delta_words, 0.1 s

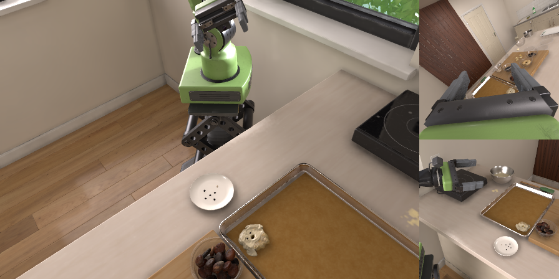R -8 347 639, 4 7 -100, -93 37 -1, 94. Camera 761, -7 72 69, 100 9 0

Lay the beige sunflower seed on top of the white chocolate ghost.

R right 0 close 40
